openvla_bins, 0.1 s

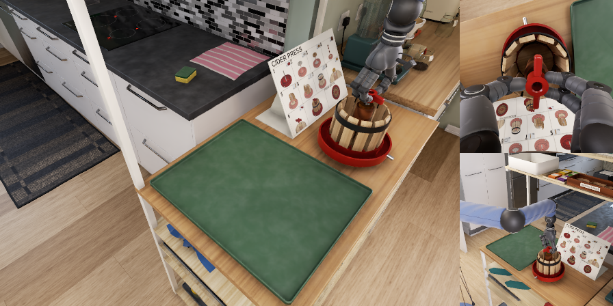R 447 -180 934, -2 73 69, -87 32 -37, 27, tips 0 -27 158, 15 23 160, -15 23 160. Base. Camera 736, -1 -72 -69

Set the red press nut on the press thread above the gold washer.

128 128 128 128 128 128 20 128 124 129 128 131 130 128 132 130 128 128 128
